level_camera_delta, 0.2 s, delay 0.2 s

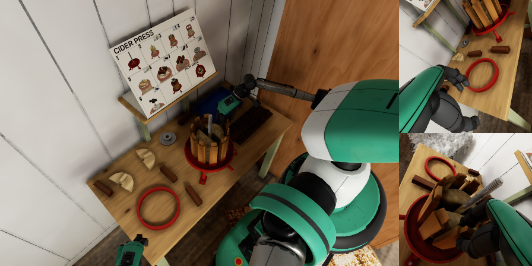R 111 898 740, 0 100 -1, -92 -1 -38, 13, tips 14 31 125, 25 57 126, 6 59 125, -10 43 56, -22 42 51. L -205 907 169, 0 99 12, -3 12 -99, 58, tips 15 -10 124, 24 -83 125, 6 -83 125, -10 -40 66, -21 -39 60. Base. Camera 1168, -1 80 60, 100 1 0

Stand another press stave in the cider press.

R499507500500500499487t503518495i497489496m499493497r500500500l500500500 L500500500500500500501t500500500i500500500m500500500r500500500l500500500 B500500500
